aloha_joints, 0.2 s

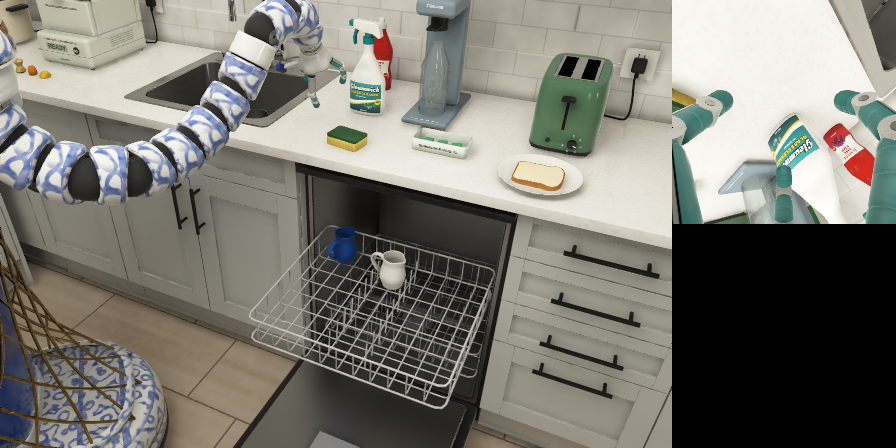R joints 21 26 -28 16 1 -39 -23, 876 117 517, 29 40 -87, 49 72 49, 101, tips 0 -59 147, 50 29 147, -51 29 147. Torso joints 399. Camera 414 -1365 1106, 27 79 -56, 95 -32 0
[0.360, 0.455, -0.482, 0.274, 0.018, -0.687, -0.400, 0.71, 0.000, -0.059, 0.147, 0.050, 0.029, 0.147, -0.051, 0.029, 0.147, 0.399]

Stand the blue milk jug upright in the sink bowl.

[0.508, 0.452, -0.497, 0.280, 0.111, -0.700, -0.464, 0.69, 0.000, -0.057, 0.147, 0.049, 0.028, 0.147, -0.049, 0.028, 0.147, 0.399]
